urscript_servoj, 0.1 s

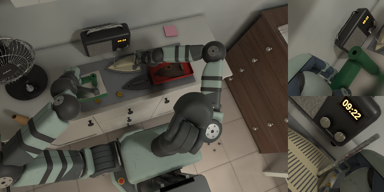R joints 118 24 54 107 49 18 -7, 539 -85 42, -1 12 -99, 100 0 -1, 16, tips 13 20 105, 12 61 106, 6 38 53, -9 36 47. L joints 171 52 63 127 78 -27 -23, 374 220 304, 0 0 -100, -99 12 0, 18, tips 14 -25 104, 15 -56 105, 4 -54 105, -11 -52 102. Torso joints 631. Base. Camera 41 135 1016, 28 -18 -94, -30 -95 10
servoj([2.0617, 0.4107, 0.9491, 1.8750, 0.8482, 0.3118, -0.1268]) # right
rq_move(203) # right
set_thumb([0.013, 0.020, 0.105]) # right
set_index([0.012, 0.061, 0.106]) # right
set_middle([0.006, 0.038, 0.053]) # right
set_ring([-0.009, 0.036, 0.047]) # right
servoj([2.9802, 0.9158, 1.1060, 2.2196, 1.3585, -0.4753, -0.4011]) # left
rq_move(200) # left
set_thumb([0.014, -0.025, 0.104]) # left
set_index([0.015, -0.056, 0.105]) # left
set_middle([0.004, -0.054, 0.105]) # left
set_ring([-0.011, -0.052, 0.102]) # left
set_torso([0.631])
set_base([0.000, 0.000, 0.0000])

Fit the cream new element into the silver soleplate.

servoj([2.0606, 0.4121, 0.9483, 1.8752, 0.8467, 0.3133, -0.1281]) # right
rq_move(252) # right
set_thumb([0.013, 0.023, 0.105]) # right
set_index([0.013, 0.061, 0.107]) # right
set_middle([0.005, 0.039, 0.075]) # right
set_ring([-0.009, 0.032, 0.059]) # right
servoj([2.9801, 0.9139, 1.1063, 2.2167, 1.3589, -0.4765, -0.4022]) # left
rq_move(247) # left
set_thumb([0.015, -0.057, 0.088]) # left
set_index([0.016, -0.035, 0.097]) # left
set_middle([0.004, -0.046, 0.101]) # left
set_ring([-0.010, -0.050, 0.101]) # left
set_base([0.000, 0.000, -0.0003])
